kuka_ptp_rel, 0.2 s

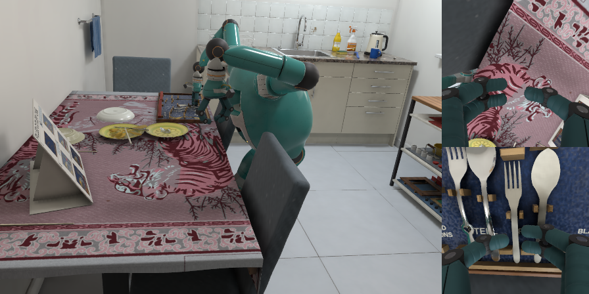R joints 73 136 -109 119 -64 30 -103, 185 -567 23, 8 6 -99, -16 -98 -8, 15, tips 0 -17 130, 12 16 131, -12 16 131. L joints 108 113 -69 99 -71 102 34, 401 498 289, 0 0 -100, 94 34 0, 21, tips 0 20 130, 12 -18 130, -12 -18 130. Torso joints 400. Base. Camera 760 1609 690, -30 -87 -38, -95 31 6

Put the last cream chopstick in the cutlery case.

R: PTP_REL {A1 0.05, A2 2.03, A3 1.60, A4 0.72, A5 0.63, A6 2.09, A7 -0.49}
R: GRIP(15.7)
L: PTP_REL {A1 -0.02, A2 0.09, A3 -0.03, A4 0.00, A5 0.03, A6 -0.05, A7 -0.10}
L: GRIP(21.5)
